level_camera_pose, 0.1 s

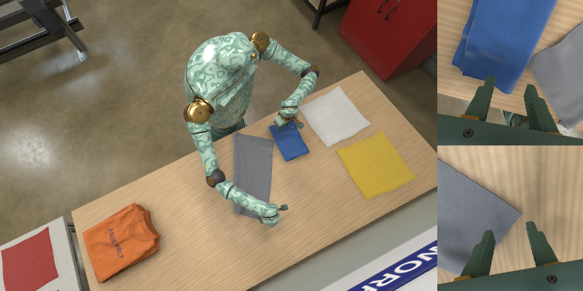R 114 1316 111, -2 100 2, 58 2 -81, 43. L 234 1238 574, 0 100 0, -86 0 -51, 40. Base. Camera 2189, -9 93 36, 100 9 0
R529829278498600502558502419043 L559809393500600500414500449040 B500500500

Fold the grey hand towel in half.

R529834278497600504555504417043
